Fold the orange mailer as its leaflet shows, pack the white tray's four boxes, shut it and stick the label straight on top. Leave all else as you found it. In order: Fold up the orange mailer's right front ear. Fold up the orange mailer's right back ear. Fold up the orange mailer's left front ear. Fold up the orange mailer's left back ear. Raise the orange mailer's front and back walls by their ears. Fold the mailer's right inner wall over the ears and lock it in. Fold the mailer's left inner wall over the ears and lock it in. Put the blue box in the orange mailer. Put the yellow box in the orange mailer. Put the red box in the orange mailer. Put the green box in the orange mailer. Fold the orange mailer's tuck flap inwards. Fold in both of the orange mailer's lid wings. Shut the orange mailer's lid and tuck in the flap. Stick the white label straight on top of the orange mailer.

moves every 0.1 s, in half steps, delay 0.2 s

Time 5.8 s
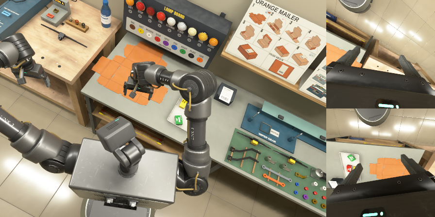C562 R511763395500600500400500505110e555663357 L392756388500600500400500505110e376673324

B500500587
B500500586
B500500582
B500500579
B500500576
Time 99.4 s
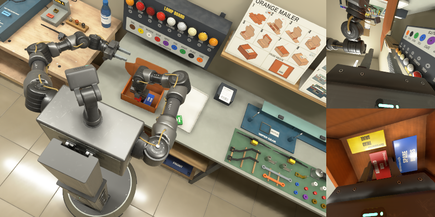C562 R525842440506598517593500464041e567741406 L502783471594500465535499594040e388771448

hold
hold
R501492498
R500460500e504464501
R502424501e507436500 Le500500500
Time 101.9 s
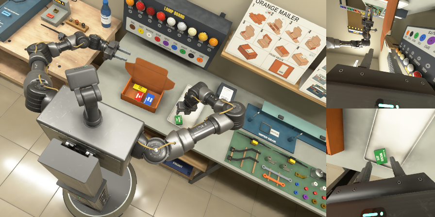C562 R591822406498600506599501511052e622721359 L502783471594500465535499594040e388772448

R499524502
R497532501
R497534501e503532502
R500548500e504550501
R499564497
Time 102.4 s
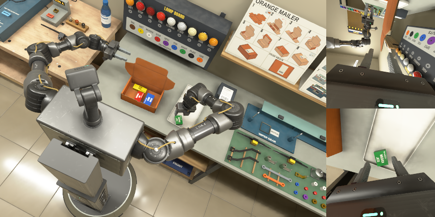C562 R590828407498600506599501511061e621725360 L502783471594500465535499594040e388771448

R499570497
R498562499
R500536500
hold
R500500500
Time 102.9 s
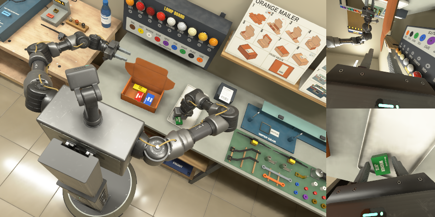C562 R590842406498600506599501511061e621737362 L502783471594500465535499594040e388771448

hold
hold
R500500500500502500496
hold
R498498499500500500500
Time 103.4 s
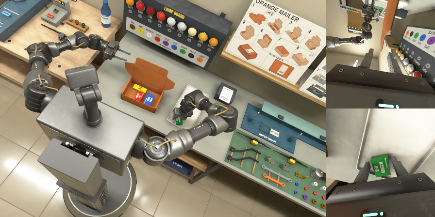C562 R590842406498600506599501511061e621737362 L502783471594500465535499594040e388771448

R500498500500500500496
hold
R500500500500500500496
hold
R500500500500500500496
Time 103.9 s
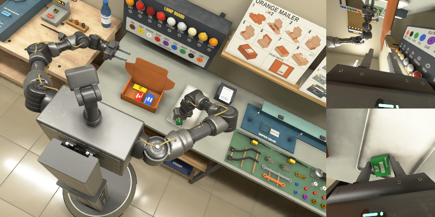C562 R590842406498600506599501511049e621737362 L502783471594500465535499594040e388771448

R500500500
R500500500500500500496
hold
R500500500500500500496
R500478500
R500440500500500500506
R497414505500512500500
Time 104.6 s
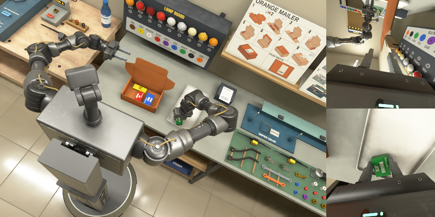C562 R590842406498600506599501511044e621736361 L502783471594500465535499594040e388771448

R491412511500534500500
R486432514498548499500e492456512
R486460514498546499500e487470520
R488480514498544499500
R488490511498544499500
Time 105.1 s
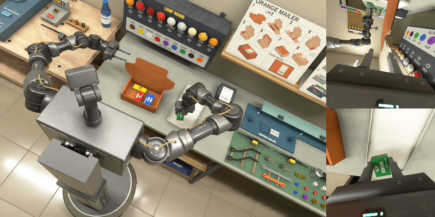C562 R588824408500600507599501487044e620725362 L502782471594500465535499594040e389771448

R488488511498548499500
R485492512499552497500
R483492515501556498500
R482494517501560498500
R482496517498562499500
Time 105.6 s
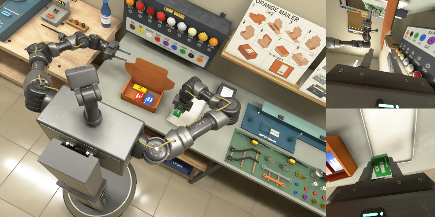C562 R585821412504600505586499449044e617725367 L502783471594500465535499594040e388771448

R478496515498562499500e475498534
R475496517498558499500e476494532
R473496518501552498500
R472498517501548498500e470496535
R469498518500546500500e467484536
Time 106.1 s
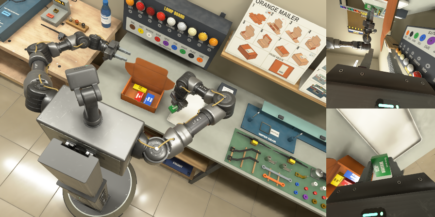C562 R580820416507600502549498413044e611725375 L502783471594500465535499594040e388772448

R457496522498548499500e460486543
R441496528498554499500e450492551
R422498535498550499500e433490561
R411500540500542500500e422488564
R403500541501532498500e418502563
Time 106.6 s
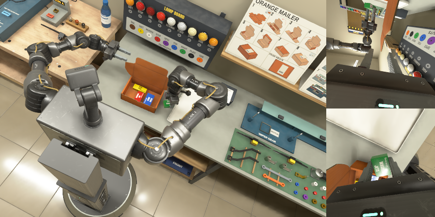C562 R569819422508600498508498400044e600722387 L502783471594500465535499594040e388771448

R399502541500526500500e413510560
R396502541500522500500e402498558
R396502541500520500500e399494551
R395500543503518499500e402498543
R396502541500518500500
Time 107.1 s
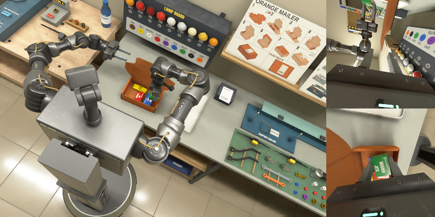C562 R544820432508600496483497402044e577722402 L502783471594500465535499594040e388771448

R396502541500520500500
R396502541500520500500
R419500532502516501500
R456500516
R489500505
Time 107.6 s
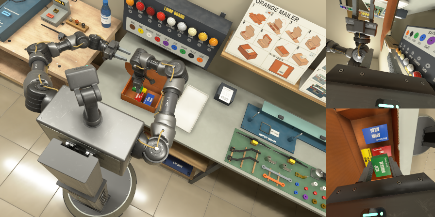C562 R518820443507600494467497406044e552726410 L502783471594500465535499594040e388772448

R503500499
hold
hold
hold
R500526500 L518500498497500501500
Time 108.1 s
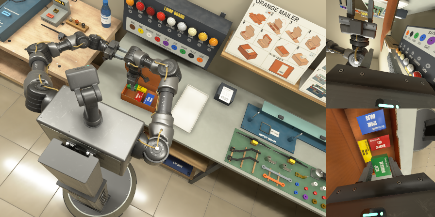C562 R515820444506600495465497407044e551726410 L502783471594500465535499594040e388772448

R501554498 L539500492
R501572498 L555500486497500501500
R501570498 L557500483
R499558497 L551500481
R498544496501500498500 L540498483
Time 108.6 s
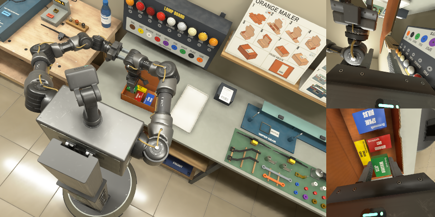C562 R515831444507600494465497407044e550735411 L510783470594500465535501594040e395774449

R498538499e484520502 L524498489
R498534499e487520501
R500522500e497516498
Re501510498
hold
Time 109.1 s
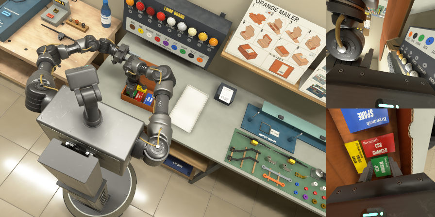C562 R515841444507600495465498407044e547741411 L517783467594500465535501594040e399775450

hold
L500500500
hold
L500500500
hold
hold
R501500498500500500511 L500500500500500500460
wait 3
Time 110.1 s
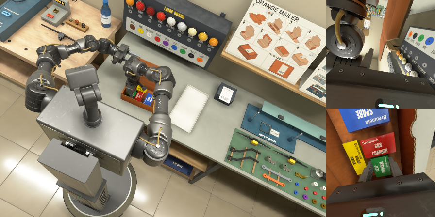C562 R515842444507600495465498406055e548742410 L517783467594500465535501594028e399775450

hold
hold
R500476500
R501436503
R506406502500498500500
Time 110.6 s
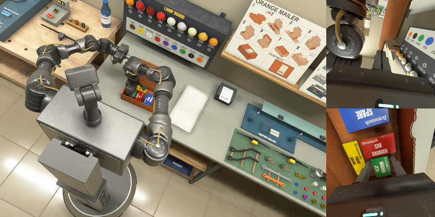C562 R515842444507600495465498407055e548741410 L517783467594500465535501594002e399775450

R514400497500494500500e527418496
R540418486502478501500e554424488
R581446472503454502500
R613468460504436505500
R628478455506430506500
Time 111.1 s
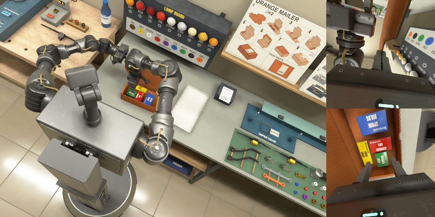C562 R520821442507600497474499403055e560723408 L517783467594500465535501594002e399775450

R630482452507428504500 L501502498503500499500
R629482451507426504500e630462423 L499506497508500498500
R626480451507426504500e622464413 L497510491522500493500
R627480452507426504500e617470402 L496514485540500486500
R620482464507416504500e600476403 L493518481559500479500
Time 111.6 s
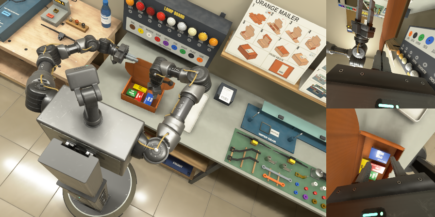C562 R554815430501600507541506409055e593714391 L517783466594500465535494594002e399774450

R604482485511400502500e580482411 L493522478569500476500
R575482502511402502500e556494434 L491526477574500475500
R546486514509420501500e538508458 L492530480575500473500
R524490518507436500500 L494534484575500473500
R517494521508442498500 L494536484577500474500
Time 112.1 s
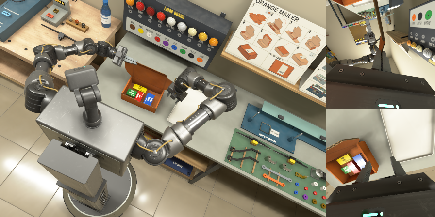C562 R577810425491599512591513462055e611711372 L515785461594499465527437573002e394773449

R514492526510440499500e504502493 L494538487576500476500
R513492528509436501500e505510496 L497540491574500475500
R512490529509432501500e501508503 L499542494574500475500
R511492531510428499500e494500508 L499544497574500475500
R508492532510426499500e491502513 L501544503573498476500
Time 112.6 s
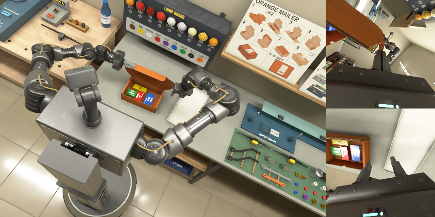C562 R580808430485598513599514509055e613713370 L513790458594499465508403524002e392772449

R508492532510426499500e489506517 L502544504573498476500
R507490533510426499500 L502544508573498476500
R508490534510424499500 L504544512573498476500
R510490533510424499500e477502528 L504538512557498483500
R510490533512424501500 L502528508529498493500
